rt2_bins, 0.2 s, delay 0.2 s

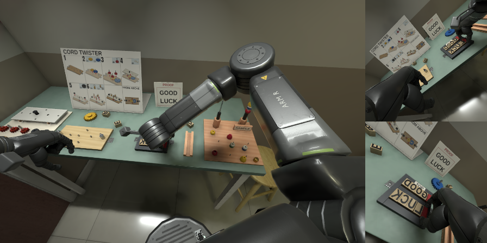R 430 -66 32, 0 2 -100, 91 -42 -1, 14, tips 15 27 124, 15 67 125, 6 45 63, -10 43 56, -22 42 51. L 397 241 145, 0 0 -100, -88 48 0, 24, tips 16 -20 124, 16 -73 125, 6 -43 74, -10 -40 66, -21 -39 59. Base. Head -20 45. Camera 83 -26 526, 64 -25 -73, -35 -94 1

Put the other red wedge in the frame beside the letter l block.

0 128 128 128 128 128 128 206 128 126 128 128 130 128 128 128 128 128 128 128 128 128 128 128 128 128 128 128 128 192 128 128 128 128 128 128 128 128 128 128 128 128 128 128 128 128 128 128 128 128
